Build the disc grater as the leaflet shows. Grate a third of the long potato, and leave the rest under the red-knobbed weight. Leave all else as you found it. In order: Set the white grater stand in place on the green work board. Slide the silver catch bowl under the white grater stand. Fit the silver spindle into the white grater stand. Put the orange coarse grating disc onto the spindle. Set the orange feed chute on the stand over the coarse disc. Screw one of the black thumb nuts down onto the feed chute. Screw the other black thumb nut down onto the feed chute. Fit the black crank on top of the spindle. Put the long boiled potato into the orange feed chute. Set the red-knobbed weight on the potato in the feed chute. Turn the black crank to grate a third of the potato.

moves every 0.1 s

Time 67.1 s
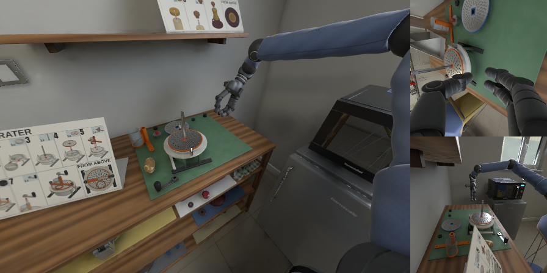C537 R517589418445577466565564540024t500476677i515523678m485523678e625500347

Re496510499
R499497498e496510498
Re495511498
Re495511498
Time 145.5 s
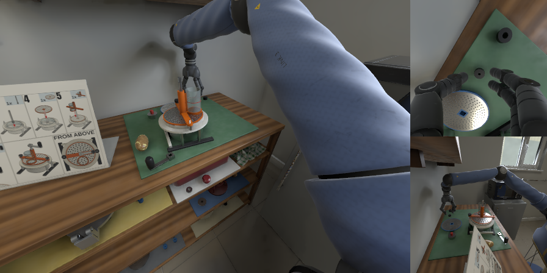C537 R477586466500600500590500456043t500466676i515532678m485532678e528489361

R497513499e498518510
R498512499t500504500i500496500m500496500e499517509
R499510499i500495500m500495500e500515508
R500509498t500500501i500499500m500499500e500514508
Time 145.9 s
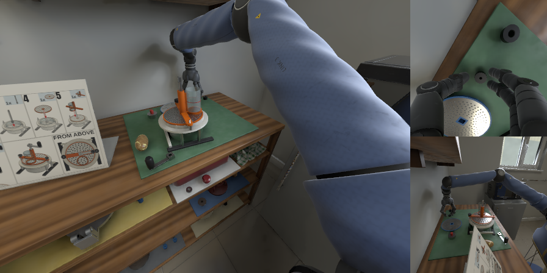C537 R476591466500600500590500456038t500469676i515530678m485530678e529494364

R500506498t500506499i500496499m500495499
Rt500502500i500499500m500499500
Rt500506498i500496499m500495499
Rt500510497i500491498m500491498
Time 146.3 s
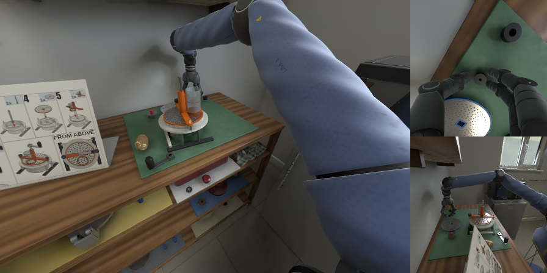C537 R476593466500600500590500456031t500473676i515527677m485526677e530495365

Rt500518494i500486496m500485496
Rt500520493i500484495m500484495
Ri500487496m500487495
Rt500515495i500488497m500485496
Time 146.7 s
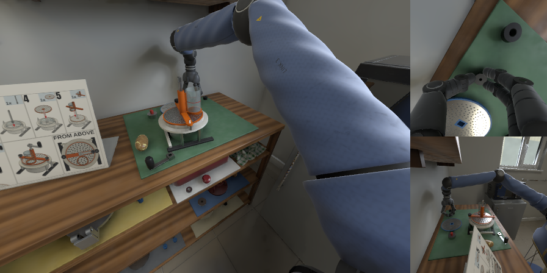C537 R476593466500600500590500456014t500482673i515518675m485520676e530495365

Rt500509497i500492499m500488497
Rt500508498i500494499m500490498
Rm500490497
Rt500511496i500492497m500488496
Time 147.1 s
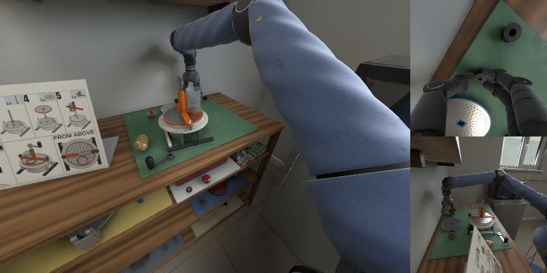C537 R476593466500600500590500456014t500481674i515518676m485519677e530495365

hold
hold
hold
hold
R500489499
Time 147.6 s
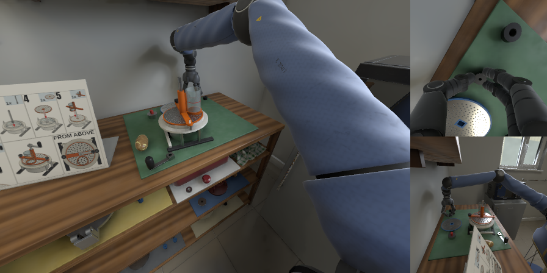C537 R476592466500600500590500456014t500482674i515517676m485519677e530495365

R502480496
R511481483500498500500
R523488469500495500500
R532489459500489500500t500513495i500491498m500488496
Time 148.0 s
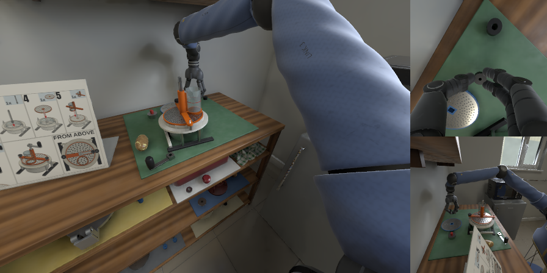C537 R483586457500600501592500461014t500482674i515517676m485519677e541487362

R535489453500484500500t500515494i500490497m500486495
R534488451499482500500t500517493i500488496m500484494
R534488450499481500500t500518492i500487495m500483494
R533487449499480500500m500482494e556486482
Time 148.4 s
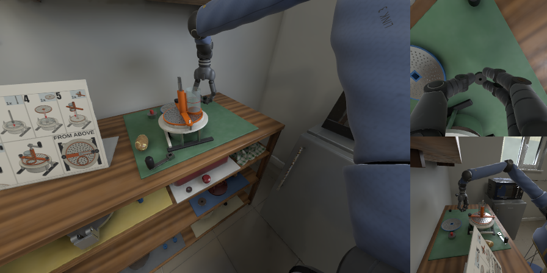C537 R497582439500600501599501485013t500482674i515517677m485519677e568473352

R531485447499479499500i500487495e553489481
R527484446499478499500e545485475
R523482445498478500500e538482471
R517481443498477499500
